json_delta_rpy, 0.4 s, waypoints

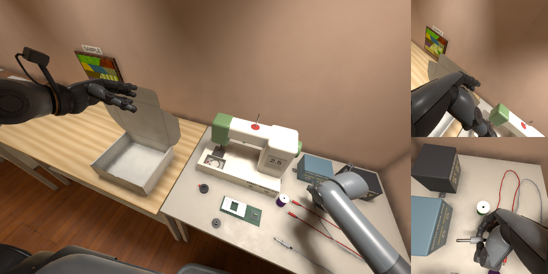R 504 -356 71, 54 36 -76, -40 -68 -62, 1, tips 15 32 107, 25 55 109, 6 45 63, -14 43 56. L 454 289 476, 40 -78 -47, -84 -52 15, 96, tips 17 13 122, 29 -106 123, 6 -107 125, -18 -107 121. Base. Camera 128 16 722, 67 14 -73, 21 -98 0

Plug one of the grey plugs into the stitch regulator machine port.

{"right": {"position": {"x": 21.6, "y": -4.2, "z": -31.1}, "rotation": {"roll": 0.1, "pitch": 7.1, "yaw": -2.6}, "grip": 0.00, "thumb": {"thumb_x": 2.8, "thumb_y": 7.7, "thumb_z": -2.8}, "index": {"index_x": -1.0, "index_y": -8.0, "index_z": -4.4}, "middle": {"middle_x": 0.0, "middle_y": -0.5, "middle_z": 0.3}, "ring": {"ring_x": 0.1, "ring_y": 0.0, "ring_z": -0.1}}, "left": {"position": {"x": 0.6, "y": 0.0, "z": -0.2}, "rotation": {"roll": -0.1, "pitch": 0.2, "yaw": 0.0}}}
